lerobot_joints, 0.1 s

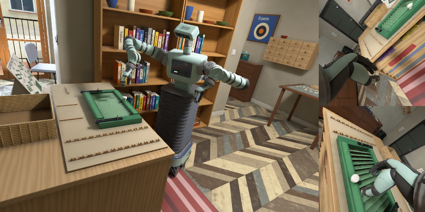R joints 109 67 -98 102 87 -61 81, 594 -182 168, 1 -1 -100, 100 8 1, 46, tips 12 10 104, 20 69 105, 5 69 105. L joints 54 79 -25 105 105 -83 36, 538 325 191, 0 0 -100, -91 42 0, 12, tips 12 -27 104, 20 -51 105, 6 -52 105. Torso joints 191. Base. Camera 1608 612 600, -82 -41 -40, -50 86 13
{"right_j1.pos": 109.0, "right_j2.pos": 67.2, "right_j3.pos": -98.2, "right_j4.pos": 101.9, "right_j5.pos": 86.9, "right_j6.pos": -61.3, "right_j7.pos": 81.2, "right_grip.pos": 57, "right_thumb_x.pos": 12.3, "right_thumb_y.pos": 9.9, "right_thumb_z.pos": 104.5, "right_index_x.pos": 19.8, "right_index_y.pos": 68.7, "right_index_z.pos": 105.4, "right_middle_x.pos": 5.2, "right_middle_y.pos": 69.0, "right_middle_z.pos": 104.9, "left_j1.pos": 53.9, "left_j2.pos": 78.5, "left_j3.pos": -25.5, "left_j4.pos": 105.0, "left_j5.pos": 105.1, "left_j6.pos": -82.9, "left_j7.pos": 35.7, "left_grip.pos": 15, "left_thumb_x.pos": 12.5, "left_thumb_y.pos": -27.0, "left_thumb_z.pos": 104.2, "left_index_x.pos": 19.7, "left_index_y.pos": -51.4, "left_index_z.pos": 104.9, "left_middle_x.pos": 5.6, "left_middle_y.pos": -51.8, "left_middle_z.pos": 105.1, "t1.pos": 191.3, "forward.pos": 0.0, "left.pos": 0.0, "turn_left.pos": 0.0}

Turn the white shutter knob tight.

{"right_j1.pos": 111.4, "right_j2.pos": 72.8, "right_j3.pos": -97.7, "right_j4.pos": 107.4, "right_j5.pos": 90.1, "right_j6.pos": -63.6, "right_j7.pos": 80.2, "right_grip.pos": 57, "right_thumb_x.pos": 12.4, "right_thumb_y.pos": 9.9, "right_thumb_z.pos": 104.5, "right_index_x.pos": 19.8, "right_index_y.pos": 68.7, "right_index_z.pos": 105.5, "right_middle_x.pos": 5.3, "right_middle_y.pos": 68.9, "right_middle_z.pos": 105.0, "left_j1.pos": 53.9, "left_j2.pos": 78.4, "left_j3.pos": -25.5, "left_j4.pos": 104.8, "left_j5.pos": 105.0, "left_j6.pos": -82.9, "left_j7.pos": 35.7, "left_grip.pos": 14, "left_thumb_x.pos": 12.6, "left_thumb_y.pos": -27.3, "left_thumb_z.pos": 104.2, "left_index_x.pos": 19.8, "left_index_y.pos": -51.5, "left_index_z.pos": 104.9, "left_middle_x.pos": 5.5, "left_middle_y.pos": -51.8, "left_middle_z.pos": 105.2, "t1.pos": 191.2, "forward.pos": -0.1, "left.pos": 0.0, "turn_left.pos": 0.0}
